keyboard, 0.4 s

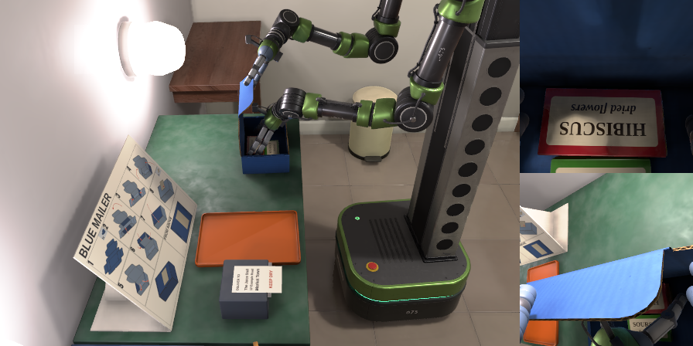R -67 715 1322, -56 70 -44, 0 53 85, 126, tips 0 -69 148, 12 75 146, -12 74 146. L -57 910 1267, -58 82 0, 6 4 100, 126, tips 0 75 145, 12 -74 147, -12 -72 147. Base. Camera 953, -3 64 77, 100 5 0

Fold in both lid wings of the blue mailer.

R> d2 r4 w40 thumb 0 -5 -2 L> d23 r40 middle 0 -2 -1
